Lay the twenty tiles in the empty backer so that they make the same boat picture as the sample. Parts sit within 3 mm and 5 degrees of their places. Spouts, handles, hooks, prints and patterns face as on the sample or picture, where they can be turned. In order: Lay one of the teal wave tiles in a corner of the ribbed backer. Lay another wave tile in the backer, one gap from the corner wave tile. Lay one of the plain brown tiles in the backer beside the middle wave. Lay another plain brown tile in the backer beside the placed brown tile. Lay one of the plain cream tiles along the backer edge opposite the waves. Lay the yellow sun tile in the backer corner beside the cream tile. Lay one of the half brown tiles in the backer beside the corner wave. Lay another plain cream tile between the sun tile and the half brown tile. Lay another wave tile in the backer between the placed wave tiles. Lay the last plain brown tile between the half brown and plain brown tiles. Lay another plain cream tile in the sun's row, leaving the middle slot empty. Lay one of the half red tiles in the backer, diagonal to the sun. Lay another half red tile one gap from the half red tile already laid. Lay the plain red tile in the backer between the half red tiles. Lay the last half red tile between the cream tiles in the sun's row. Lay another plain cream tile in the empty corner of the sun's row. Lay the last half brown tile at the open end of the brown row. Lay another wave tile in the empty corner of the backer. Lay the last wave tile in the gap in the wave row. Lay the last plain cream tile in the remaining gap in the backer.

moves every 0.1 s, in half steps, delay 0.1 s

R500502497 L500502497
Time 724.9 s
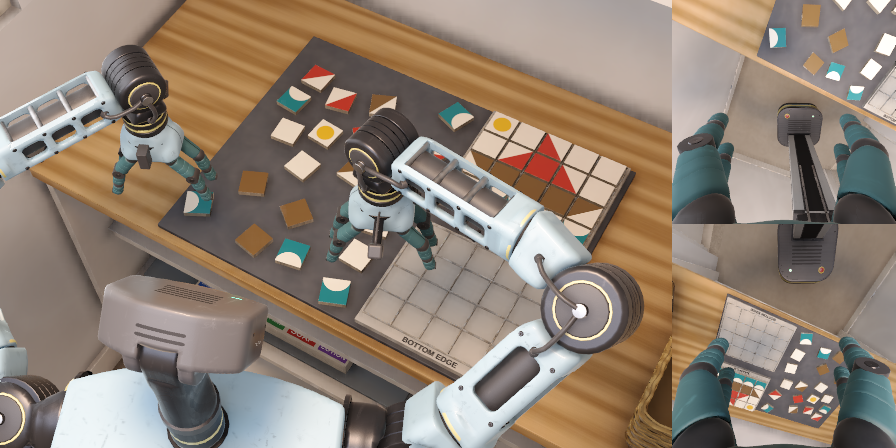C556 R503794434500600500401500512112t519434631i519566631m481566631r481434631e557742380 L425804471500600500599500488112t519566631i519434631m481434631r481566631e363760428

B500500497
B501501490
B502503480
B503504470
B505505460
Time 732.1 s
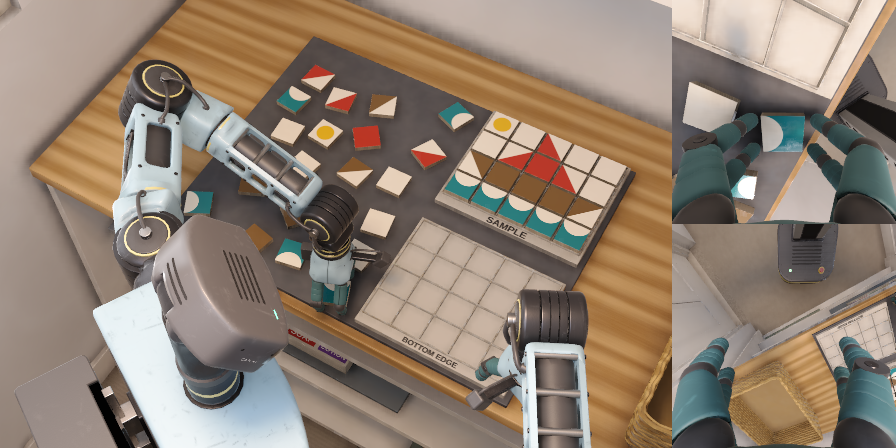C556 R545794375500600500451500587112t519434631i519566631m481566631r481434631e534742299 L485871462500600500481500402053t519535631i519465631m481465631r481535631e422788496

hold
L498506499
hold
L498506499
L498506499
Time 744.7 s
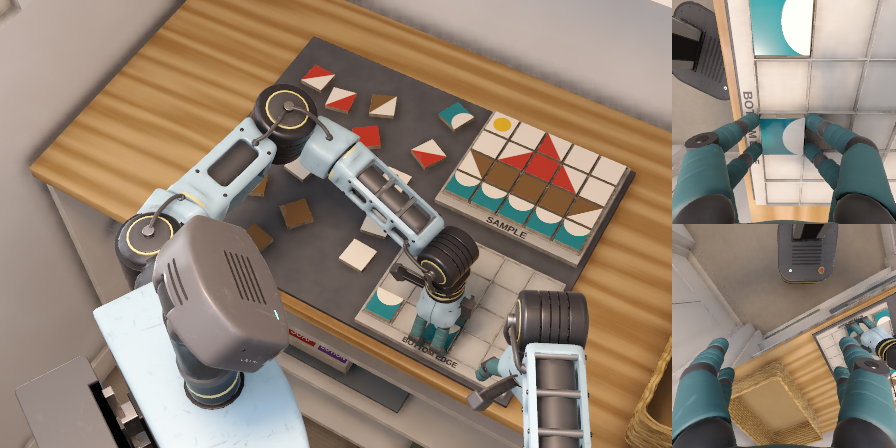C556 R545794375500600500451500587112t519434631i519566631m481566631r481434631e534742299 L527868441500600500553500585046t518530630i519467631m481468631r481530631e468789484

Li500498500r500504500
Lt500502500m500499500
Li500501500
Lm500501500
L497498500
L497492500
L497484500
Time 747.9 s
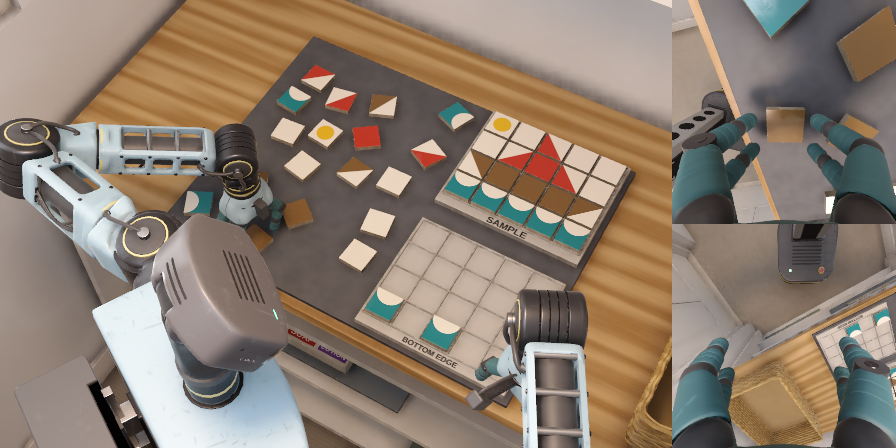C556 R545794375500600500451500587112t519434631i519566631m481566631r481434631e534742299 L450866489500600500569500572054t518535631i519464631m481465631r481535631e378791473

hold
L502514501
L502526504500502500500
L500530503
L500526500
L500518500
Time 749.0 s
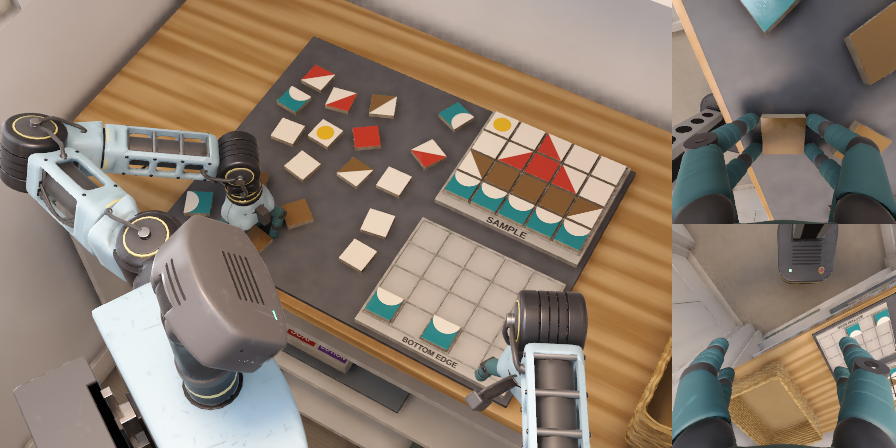C556 R545794375500600500451500587112t519434631i519566631m481566631r481434631e534742299 L450872489500600500570500572048t518530631i519466631m481467631r481531631e380791475

Li500505500m500505500r500496500
Lt500501500i500505500m500501500r500500501
Lt500498500m500505499r500496499
Lt500492499i500513498m500513498r500488498
Lt500487497i500520496m500520495r500480495
Lt500487497i500522495m500521495r500480495
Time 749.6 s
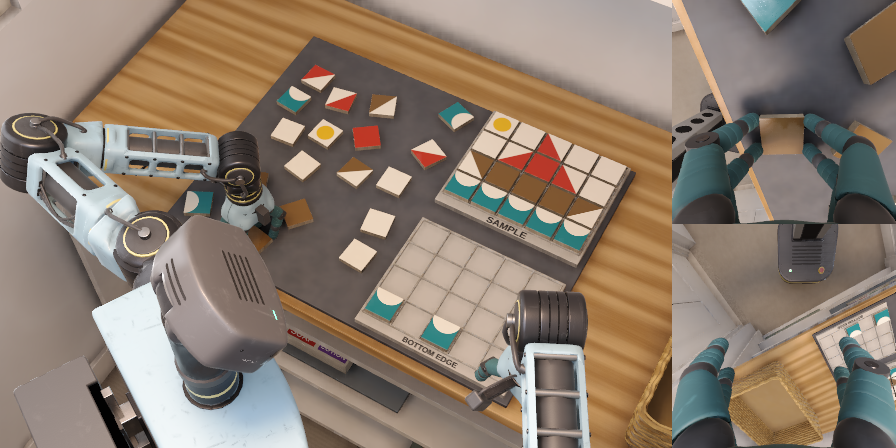C556 R545794375500600500451500587112t519434631i519566631m481566631r481434631e534742299 L450872489500600500570500572043t518527631i519468631m481469631r481528631e380791475

hold
L500502500t500489497
L500496500
L501486498e495506493
L508468494500508500500e497508495
L520454489502516501500
L547448477500530500500
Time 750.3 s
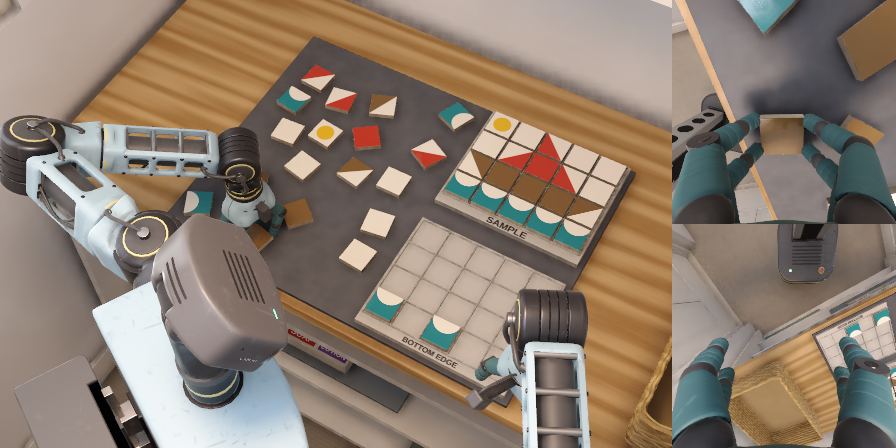C556 R545794375500600500451500587112t519434631i519566631m481566631r481434631e534742299 L451868489500600500571500570041t518526631i519469631m481470631r481527631e379791474

L576452465500542500500
L605460453500550500500
L622468445500554500500
L632476440500554500500
L636484436498554499500
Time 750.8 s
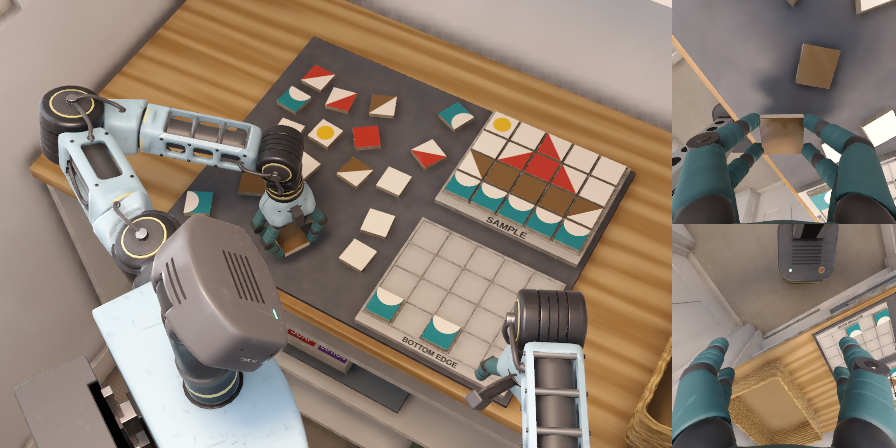C556 R545794375500600500451500587112t519434631i519566631m481566631r481434631e534742299 L470859481500600500590500543041t518526631i519469631m481470631r481527631e393789485

L639490435498554499500e665470548
L639494435498556499500e669470531
L637498437500556497500
L639500435500554497500
L637504434500554497500
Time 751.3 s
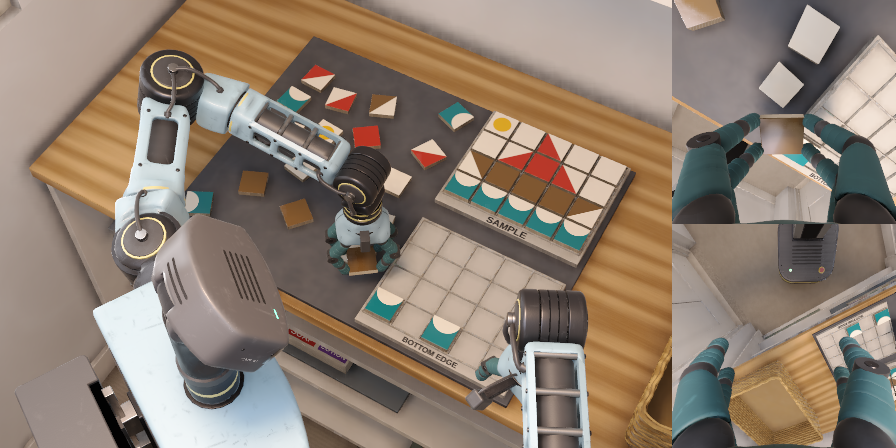C556 R545794375500600500451500587112t519434631i519566631m481566631r481434631e534742299 L497857469499600500600501507041t518526631i519469631m481470631r481527631e428783496

L636508436500554497500
L626512440500554497500
L613516447500554497500
L591520457500550497500
L567524469500542497500
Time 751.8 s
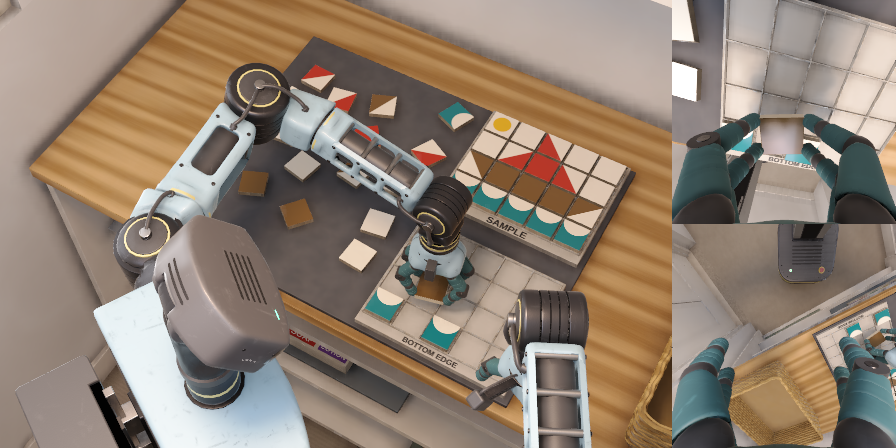C556 R545794375500600500451500587112t519434631i519566631m481566631r481434631e533742299 L527859455499600500593501464041t518526631i519469631m481470631r481527631e459784489

L540526482500530497500
L519528493500518497500
L504524498
L499518502
Le499494502
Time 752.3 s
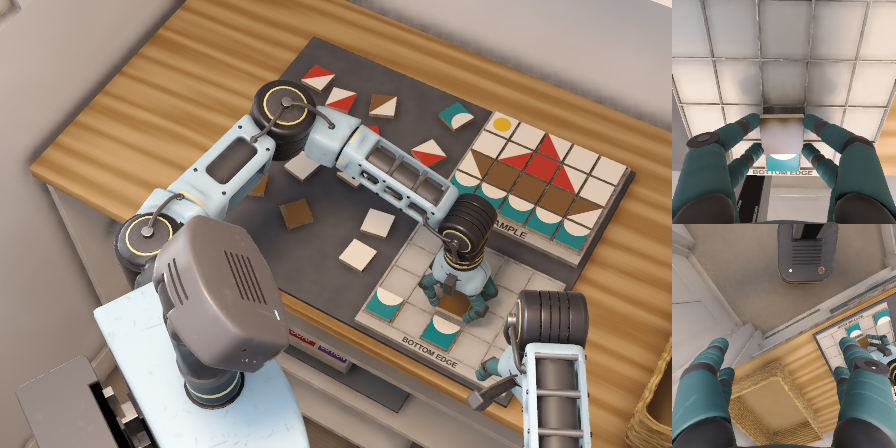C556 R545794375500600500451500587112t519434631i519566631m481566631r481434631e533742299 L534864452500600500585500448041t518526631i519469631m481470631r481527631e468787484

hold
hold
hold
hold
L501508498500502500500
L504516498500504500500
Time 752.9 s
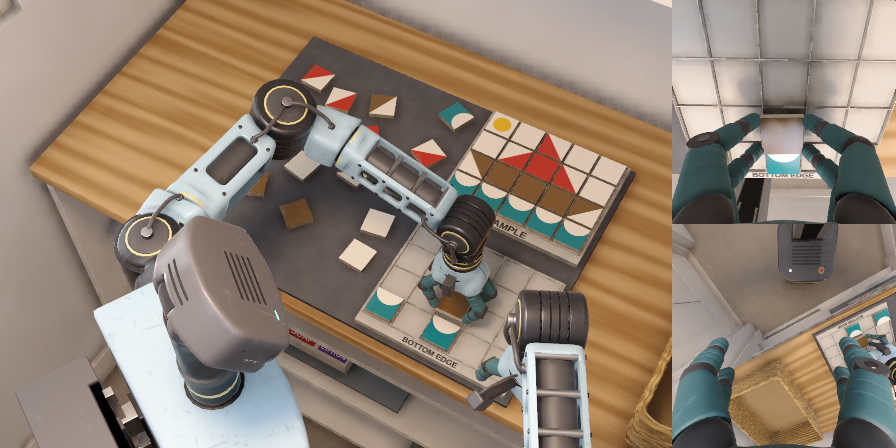C556 R545794375500600500451500587112t519434631i519566631m481566631r481434631e533742299 L534864452500600500585500448041t518526631i519469631m481470631r481527631e468786484

L504520498
L501518498
L498514499
L497510500t500492498i500515497m500515497r500485496
Lt500497499i500505499m500505499r500495499
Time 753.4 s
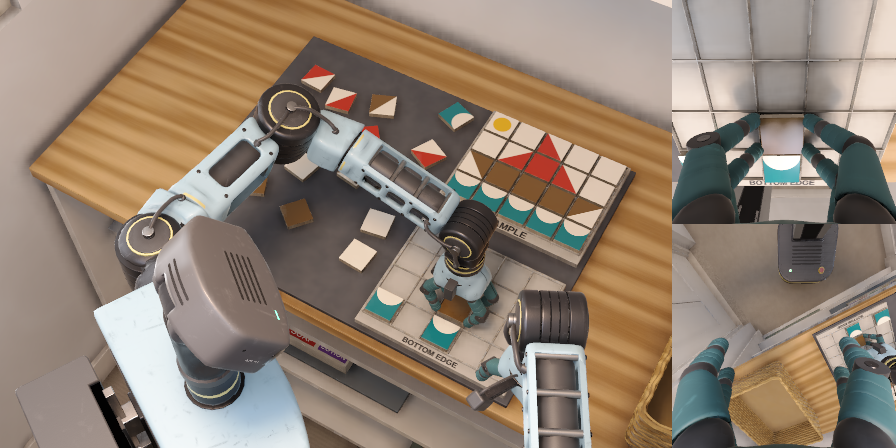C556 R545794375500600500451500587112t519434631i519566631m481566631r481434631e533742299 L535867452500600500584500447041t518526631i519469631m481470631r481527631e469788483

Lt500501500i500499500m500499500r500501500
Lt500503500i500497500m500497500r500503500
Lt500505500i500495500m500495500r500505500
Lt500507500i500494500m500494500r500507500
L498502499i500494500r500505500
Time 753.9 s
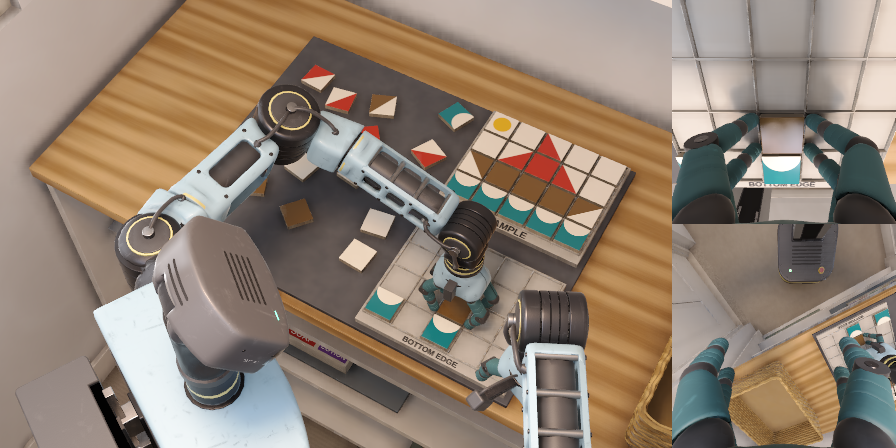C556 R545794375500600500451500587112t519434631i519566631m481566631r481434631e533742299 L535868452500600500585500447049t518531631i519465631m481466631r481531631e469788483

Li500495500m500499500
Li500497500m500502500
Li500503500m500502500
L498498499i500504500
L497492500i500504500
L496484502
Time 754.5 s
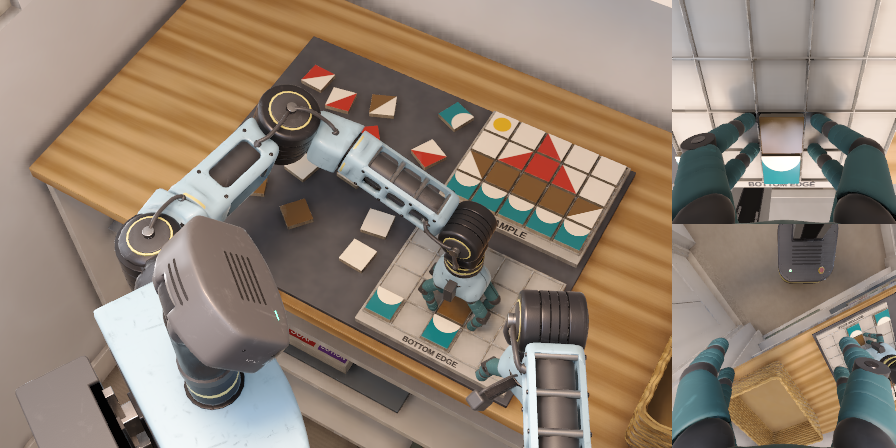C556 R545794375500600500451500587112t519434631i519566631m481566631r481434631e533742299 L535868452500600500584500446056t518535631i519463631m481464631r481535631e469788483

L486472509500496500500
L473464519500488500500i500501500
L447466539500476500500
L422472559500468500500
L399480576500462500500
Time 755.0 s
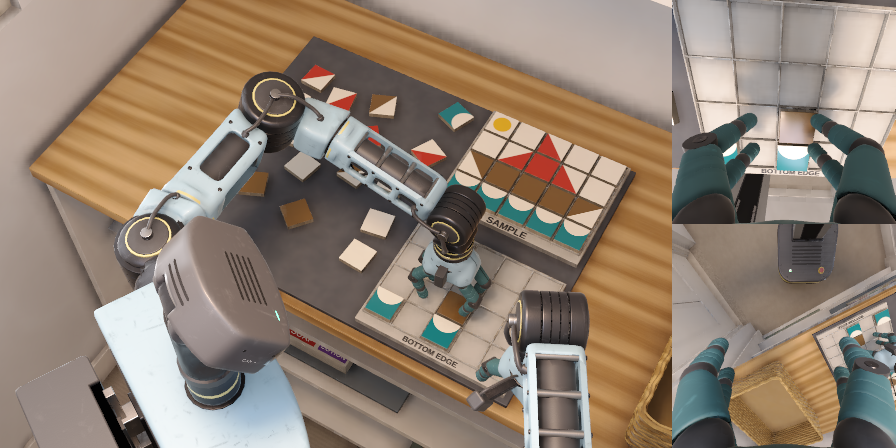C556 R545794375500600500451500587112t519434631i519566631m481566631r481434631e533742299 L529862456500600500589500454054t518535631i519464631m481464631r481535631e464785486

L384486587499460502500
L377492592499458502500
L373496594500458503500
L373500594500458503500
L373502594500458503500
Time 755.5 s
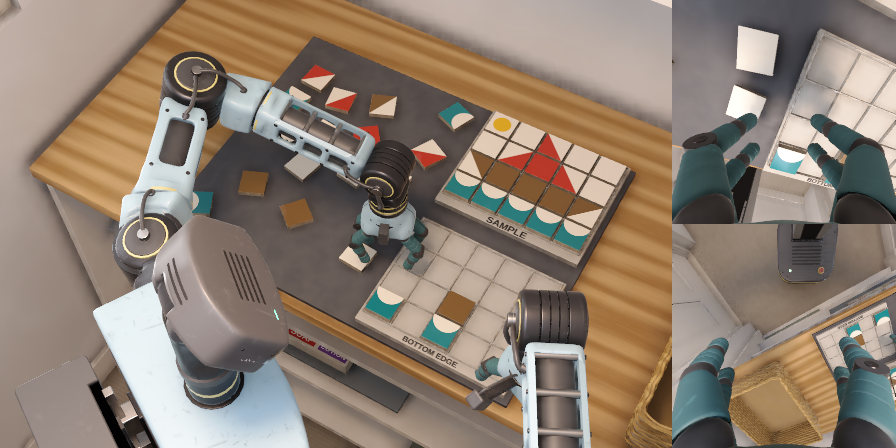C556 R545794375500600500451500587112t519434631i519566631m481566631r481434631e533742299 L507859473501600500598499479054t518535631i519465631m481464631r481535631e436784496

L373506594500458503500
L375508595502458501500
L382512586502458501500
L395516578502460501500
L415520561500462503500
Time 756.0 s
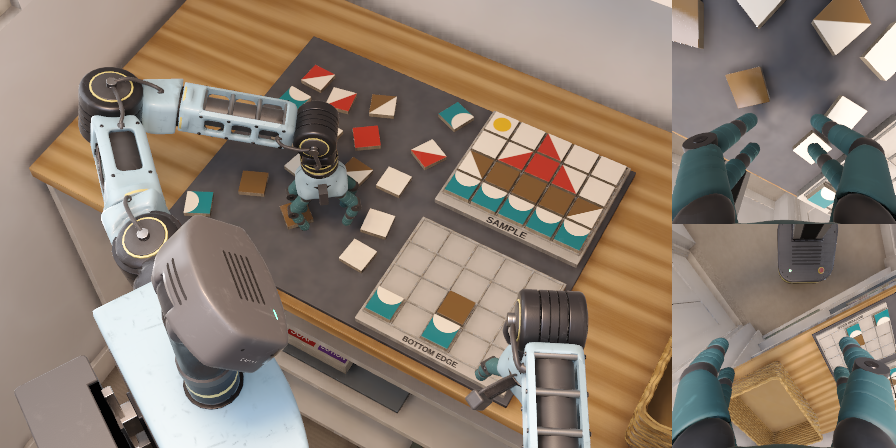C556 R545794375500600500451500587112t519434631i519566631m481566631r481434631e534742299 L479860495501600500599499514054t518535631i519465631m481464631r481535631e406787492

L435524547500468503500
L462528528502476501500
L481528513502486501500
L492524503
L497516500
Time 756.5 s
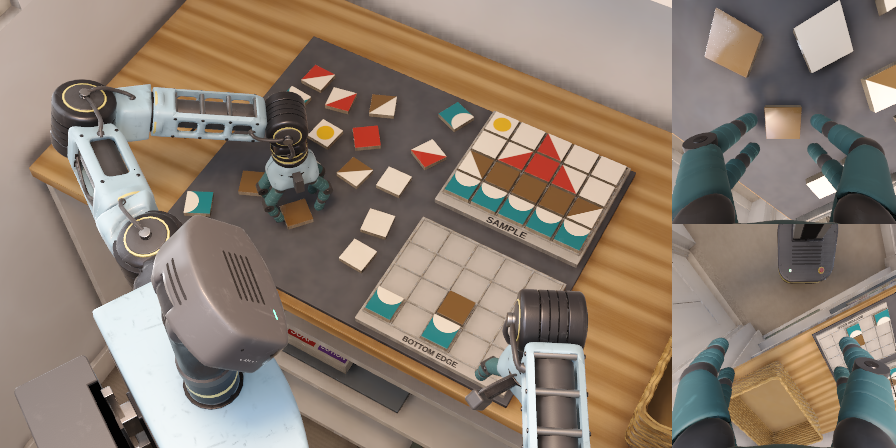C556 R545794375500600500451500587112t519434631i519566631m481566631r481434631e533742299 L468865503500600500595500532054t518535631i519465631m481464631r481535631e396789488

hold
hold
hold
L501516498
L501528498
L501530498
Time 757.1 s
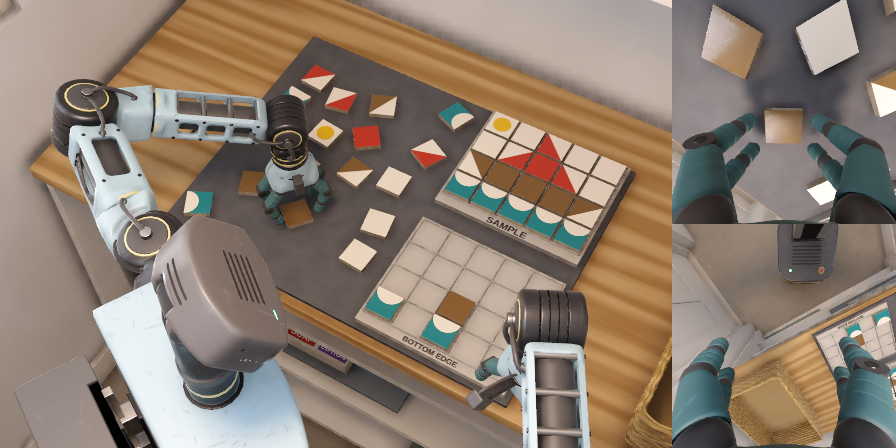C556 R545794375500600500451500587112t519434631i519566631m481566631r481434631e533742299 L468866503500600500595500533054t518535631i519465631m481464631r481535631e397789488

L498524499
L498516499
L498510499t500495501i500505500m500505500r500495500
hold
Lt500495500i500505500m500505500
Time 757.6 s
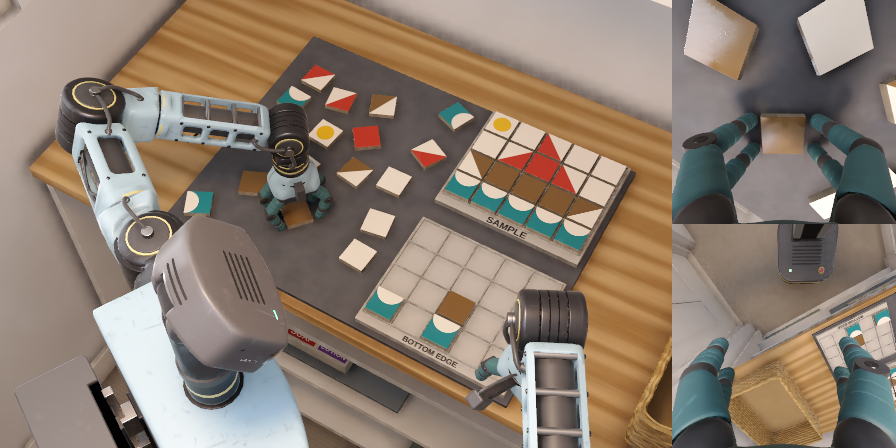C556 R545794375500600500451500587112t519434631i519566631m481566631r481434631e533742299 L468872503500600500595500533054t518535631i519465631m481465631r481535631e399789489

L498504499t500495500i500505500m500505500r500495500
Lt500495500i500505500m500505500r500495500
Lt500495500i500505500m500505500
Lt500497499i500504499m500504499
Lt500492498i500512497m500512497r500489497
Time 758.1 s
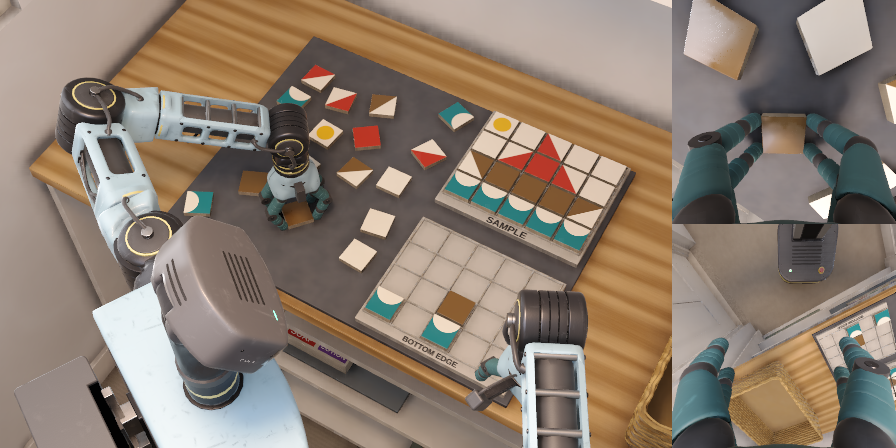C556 R545794375500600500451500587112t519434631i519566631m481566631r481434631e534742299 L468871503500600500595500532045t518530631i519469631m481469631r481530631e399789489

Lt500487497i500520495m500520495r500481495
Lt500487496i500521494m500521494r500479494
Lt500487497m500520495
hold
L498502499
L498494499
L500484497
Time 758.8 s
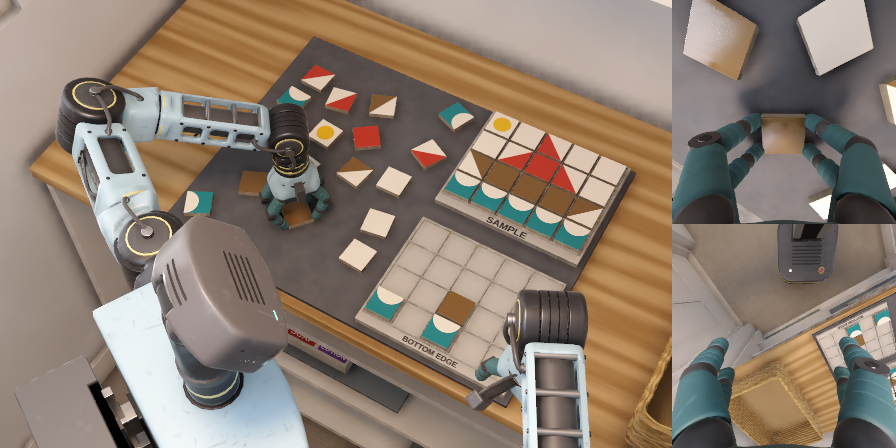C556 R545794375500600500451500587112t519434631i519566631m481566631r481434631e534742299 L468872503500600500595500533041t518528631i519471631m481471631r481528631e399789489

L507466492500496500500
L519454485500492500500
L544448464500484500500
L571452446500478500500
Re500498500 L596460427500474500500e583482533
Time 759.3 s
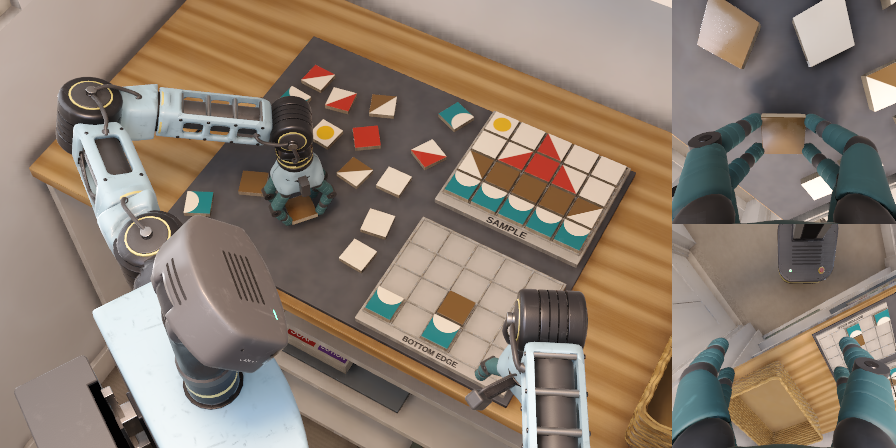C556 R545794375500600500451500587112t519434631i519566631m481566631r481434631e533742299 L471864501500600500593500537041t518528631i519471631m481471631r481528631e399788489

L612468414500474500500
L620476408500472500500
L623484405500472500500
L624490401498472499500
L625494402498472499500e650482493
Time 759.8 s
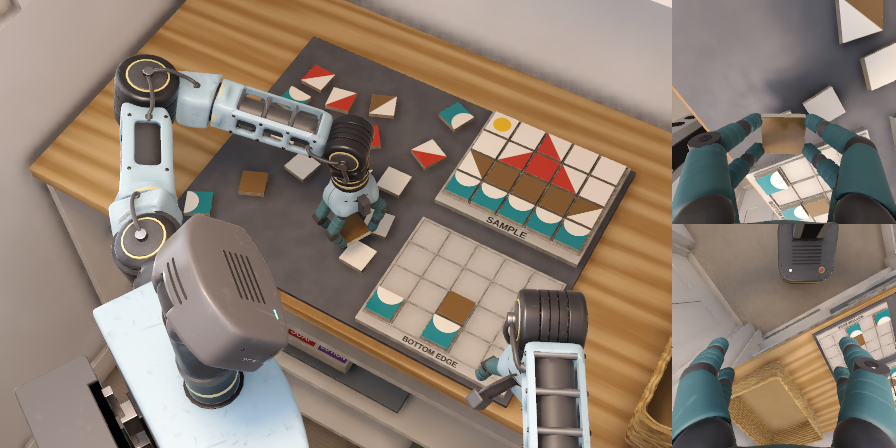C556 R545794375500600500451500587112t519434631i519566631m481566631r481434631e534742299 L495858483499600500584501554041t518528631i519471631m481471631r481528631e422784496

L625498399498472499500
L627500401500472497500
L627504401500472497500
L624508404500472497500
L616512410500474497500
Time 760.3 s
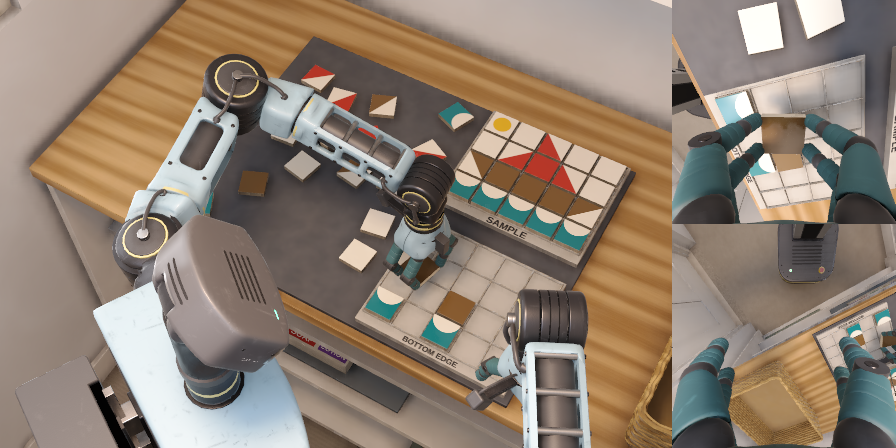C556 R545794375500600500451500587112t519434631i519566631m481566631r481434631e533742299 L522857463499600500571501571041t518528631i519471631m481471631r481528631e455782491

L601516418500474497500
L582518434498476496500
L562522450498478496500
L536528471500484497500
L516530488500490497500
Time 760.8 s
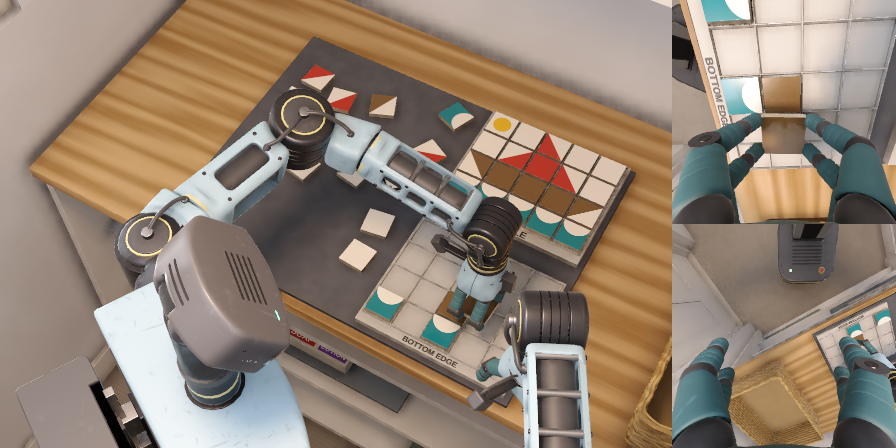C556 R545794375500600500451500587112t519434631i519566631m481566631r481434631e533742299 L543860447499600500556500583041t518528631i519471631m481471631r481528631e476786477

L503524497
L499518502
hold
hold
hold
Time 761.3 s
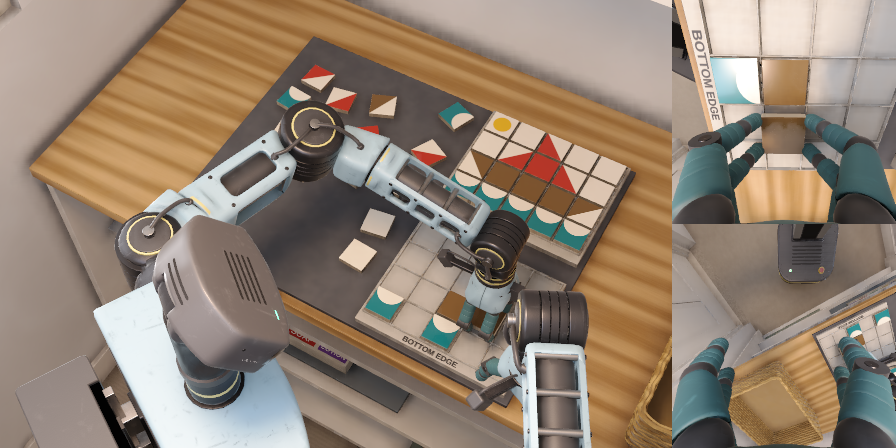C556 R545794375500600500451500587112t519434631i519566631m481566631r481434631e533742299 L545864445500600500552500585041t518528631i519471631m481471631r481528631e478789475

hold
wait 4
L496508502
L493516505
L493520505
L497520503
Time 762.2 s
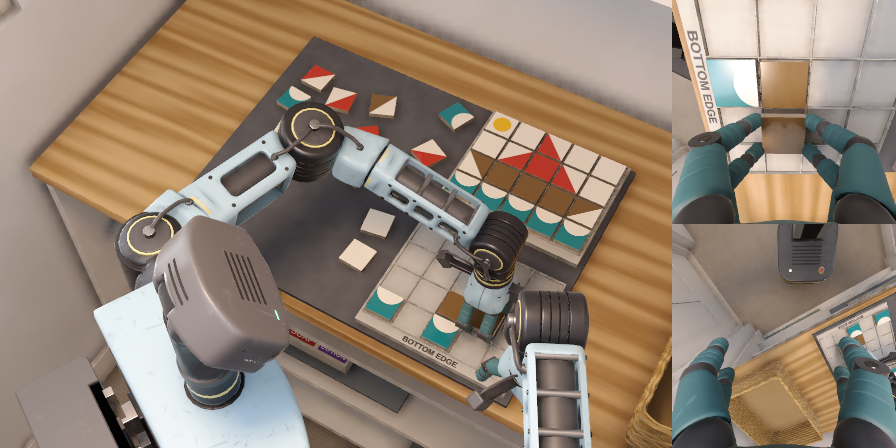C556 R545794375500600500451500587112t519434631i519566631m481566631r481434631e533742299 L545865445500600500552500585041t518528631i519471631m481471631r481528631e478789475

L499514502
L498510499t500491498i500515496m500515496r500485496
Lt500497499i500505499m500505499r500495499
Lt500501500i500499500m500499500r500501500
Lt500503500i500497500m500497500r500503500
Lt500505500i500495500m500495500r500505500
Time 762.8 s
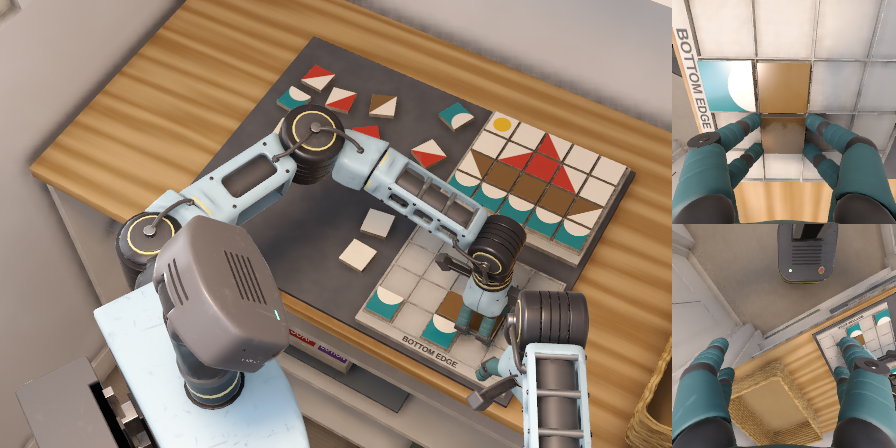C556 R545794375500600500451500587112t519434631i519566631m481566631r481434631e533742299 L545868446500600500552500585043t518529630i519470631m481470631r481529631e478790475

hold
Li500498500m500498500
Li500499500r500502500
Lt500501500
hold
L499498502
L499492502
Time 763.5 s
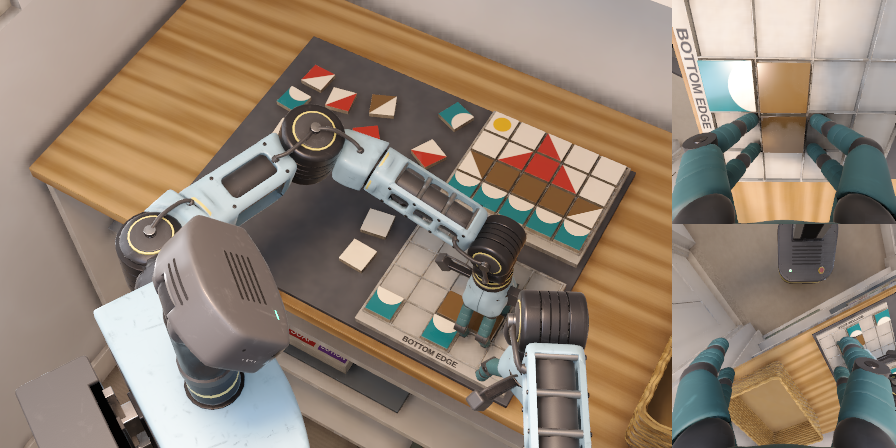C556 R545794375500600500451500587112t519434631i519566631m481566631r481434631e533742299 L545868446500600500552500585053t518534630i519465631m481465631r481534631e478790475

L497484503
L492474512
L485466527e484472518
L473466556e467474535
L459472584e448478545
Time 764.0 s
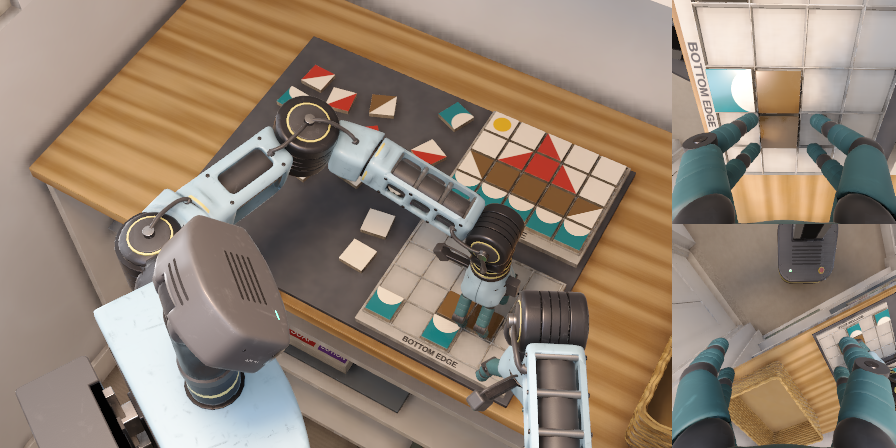C556 R545794375500600500451500587112t519434631i519566631m481566631r481434631e533742299 L544864448500600500552500585053t518535630i519465631m481465631r481534631e476788477

L448480608e430482553
L440486626e421490553
L437490633e421494548
L435494635
L434498636
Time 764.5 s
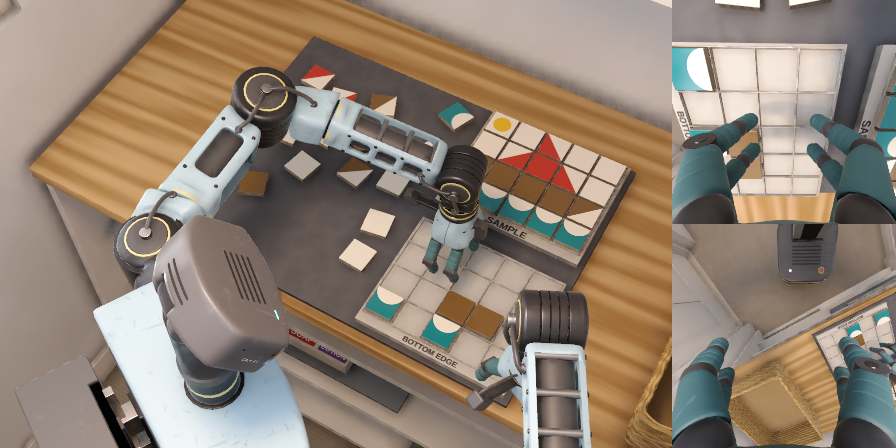C556 R545794375500600500451500587112t519434631i519566631m481566631r481434631e533742299 L532859473501600500553500585053t518535630i519465631m481465631r481534631e462784488

L434502636
L434504636
L437508633
L440512623
L446514610502498501500
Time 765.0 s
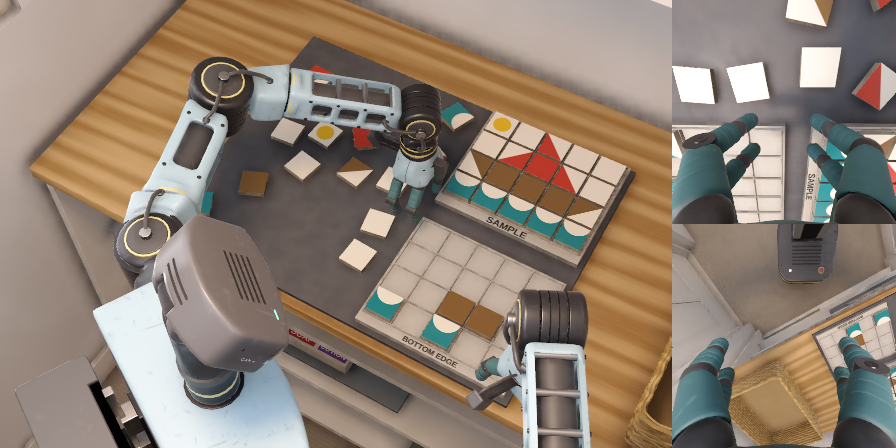C556 R545794375500600500451500587112t519434631i519566631m481566631r481434631e533742299 L519860503501600499553500585053t518535630i519465631m481465631r481534631e446785494

L458518588
L469524566
L481526540
L491526516
L497522503
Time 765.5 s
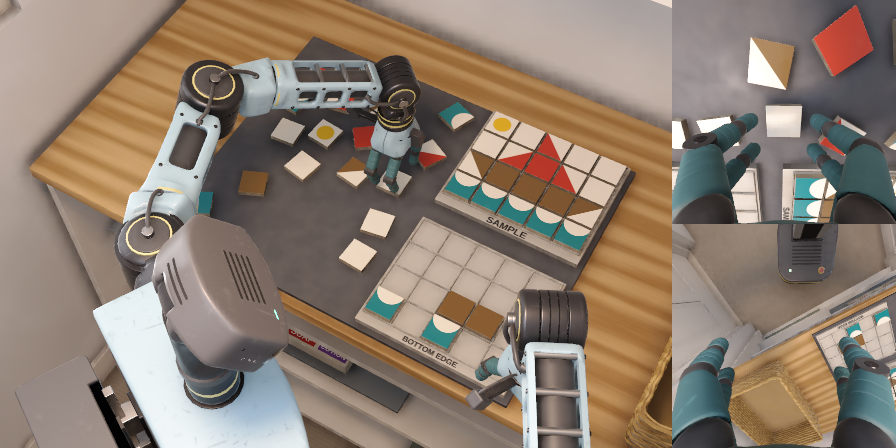C556 R545794375500600500451500587112t519434631i519566631m481566631r481434631e533742299 L511863519500600499552501586053t518535630i519465631m481465631r481534631e442788495

L498516499
hold
hold
hold
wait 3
L500502497e506490500
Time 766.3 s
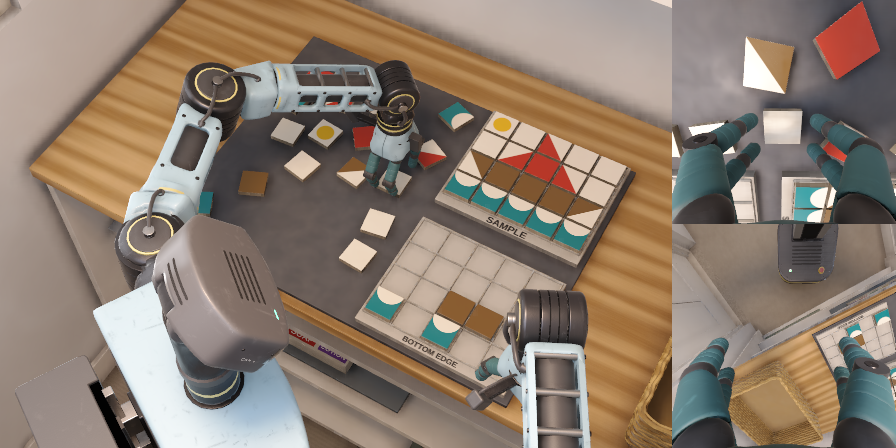C556 R545794375500600500451500587112t519434631i519566631m481566631r481434631e533742299 L511867519500600500552500586053t518535630i519465631m481465631r481534631e442789495

Le506492500
L500500497
hold
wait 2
L498514499
L500526497
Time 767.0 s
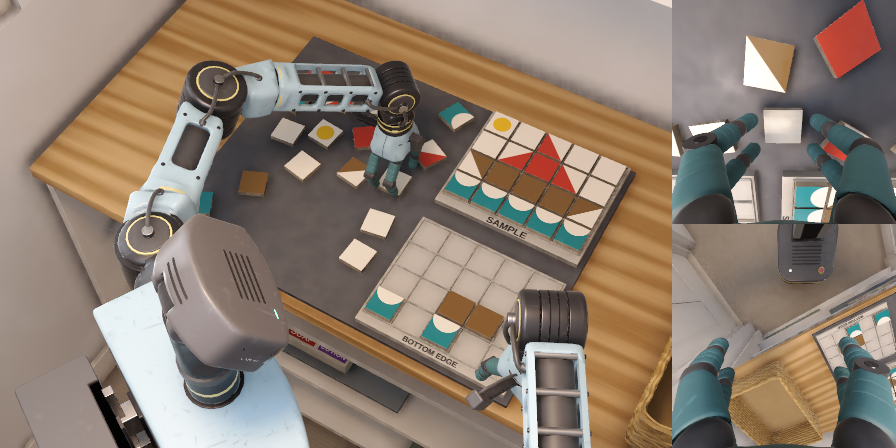C556 R545794375500600500451500587112t519434631i519566631m481566631r481434631e534742299 L511867519500600500552500586053t518535630i519465631m481465631r481534631e443788495

L500530497
L500524497
L498516499
L498510499
hold
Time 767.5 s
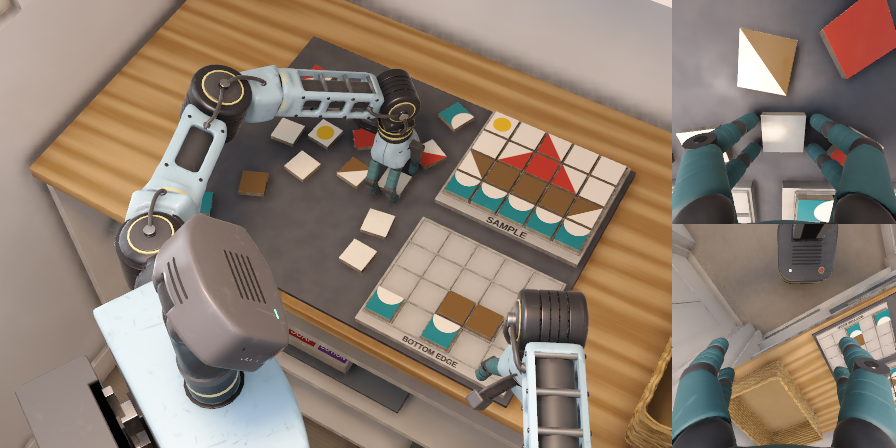C556 R545794375500600500451500587112t519434631i519566631m481566631r481434631e534742299 L511871519500600500552500586053t518535630i519465631m481465631r481534631e444790494

hold
Lt500495500i500505500m500505500r500495500
hold
hold
Lt500496500i500505500m500505500r500495500
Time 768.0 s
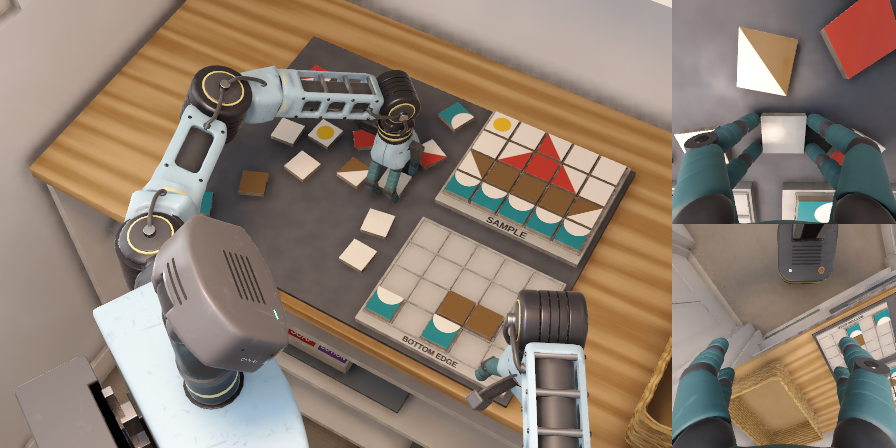C556 R545794375500600500451500587112t519434631i519566631m481566631r481434631e534742299 L511872519500600500552500586047t518531631i519468631m481468631r481532631e444790494

Lt500496500i500505500m500505500r500495500
Lt500501500
Lt500500501i500502500m500502500r500499500
Lt500495499i500509498m500509498r500492498
Lt500488497i500516496m500516496r500484496
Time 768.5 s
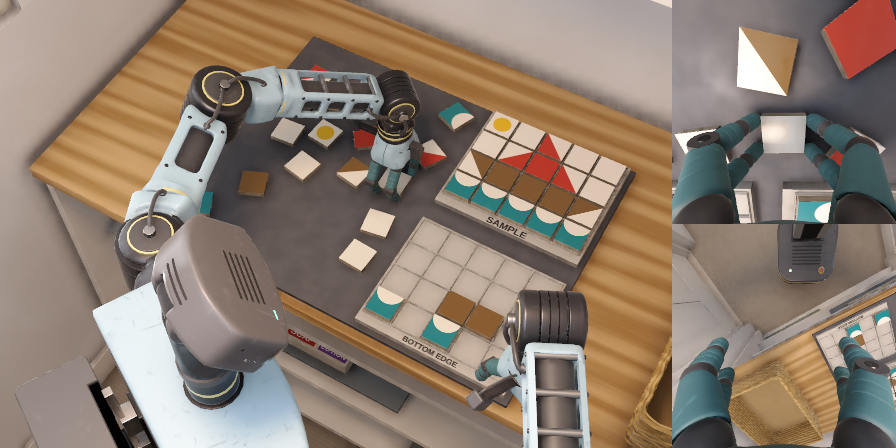C556 R545794375500600500451500587112t519434631i519566631m481566631r481434631e534742299 L511871519500600500552500586044t518530631i519469631m481470631r481530631e444790494

Lt500485497i500520495m500520495r500480495
Lt500487497m500520495
L498502499
L498498499
L498492499
L500478497
L504460493
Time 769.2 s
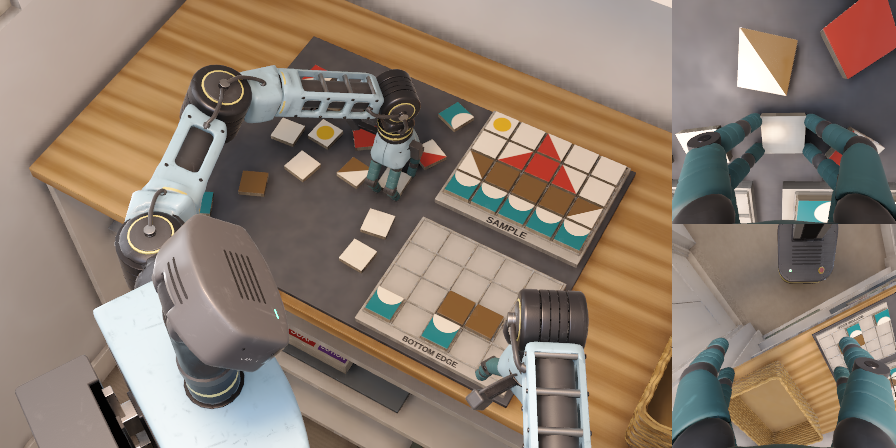C556 R545794375500600500451500587112t519434631i519566631m481566631r481434631e534742299 L511871519500600500552500586041t518528630i519470631m481471631r481529631e444790494

L513450476
L528448456
L545452430
L561462409
L568476395
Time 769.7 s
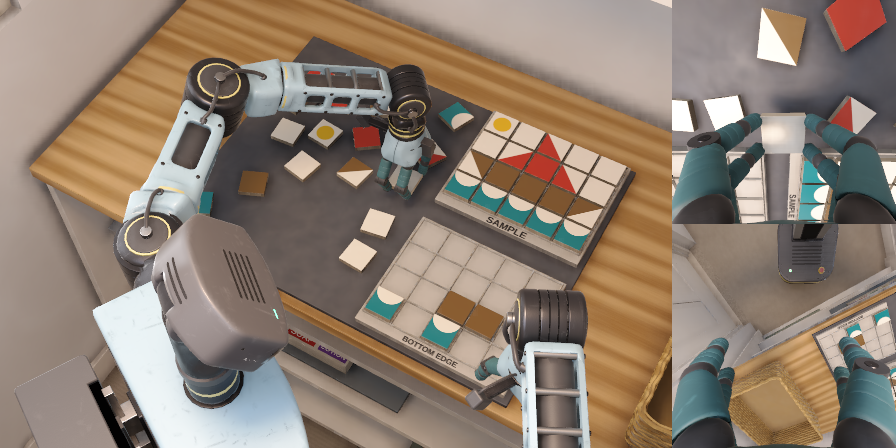C556 R545794375500600500451500587112t519434631i519566631m481566631r481434631e533742299 L517861510500600500552500586041t518528630i519470631m481471631r481529631e444786494

L572488390
L569496393
L563504401e563498473
L552512416500502500500e555498474
L541518435
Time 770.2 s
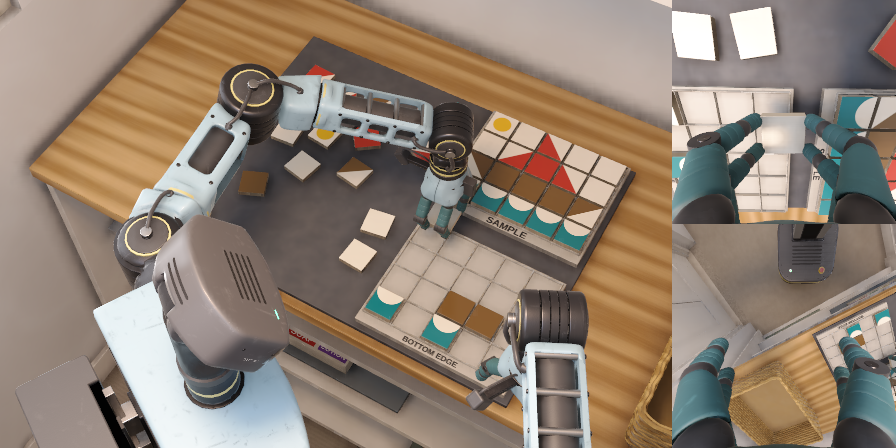C556 R545794375500600500451500587112t519434631i519566631m481566631r481434631e534742299 L532859488500600500552500586041t518528630i519470631m481471631r481529631e457785490

L527522457
L511524478
L502524491498500499500
L498518499
hold
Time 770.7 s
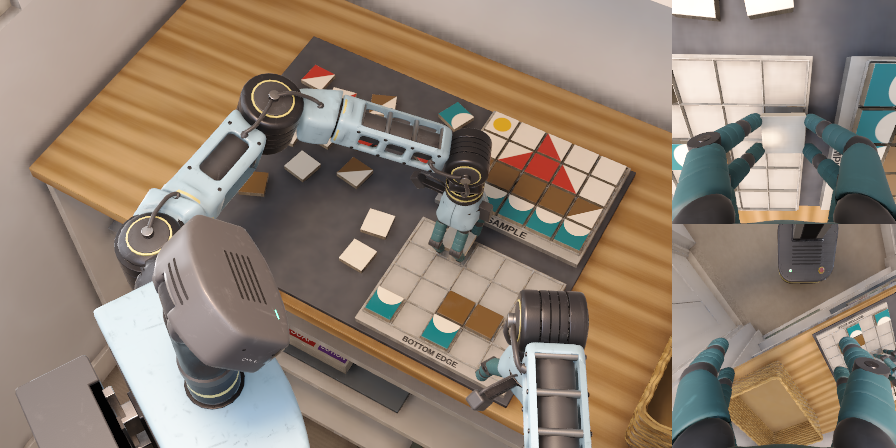C556 R545794375500600500451500587112t519434631i519566631m481566631r481434631e533742299 L537863481500600500552500585041t518528630i519470631m481471631r481529631e463787487

hold
L498502499
L498502499
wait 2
L498510499
L500518497500502500500
L500522500
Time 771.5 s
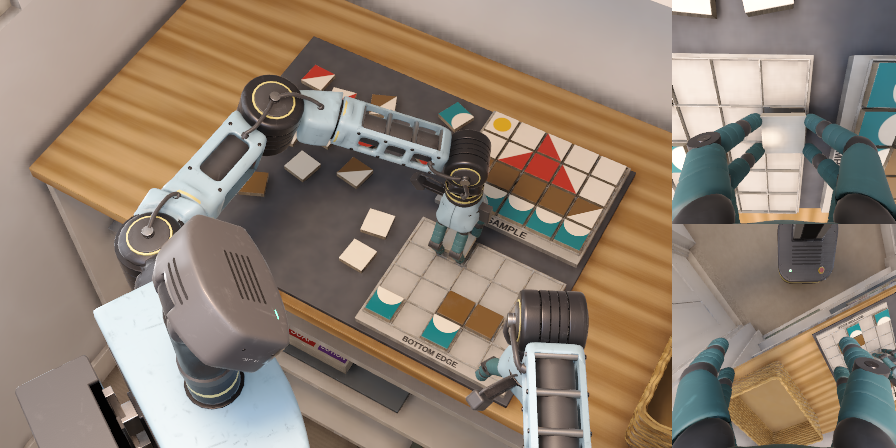C556 R545794375500600500451500587112t519434631i519566631m481566631r481434631e533742299 L537865481500600500553500585041t518528630i519470631m481471631r481529631e464788487

L500518500
L499512502
L498508499t500491498i500515497m500515497r500486497
L498506499t500497499i500505499m500505499r500495499
Lt500501500i500499500m500499500r500501500
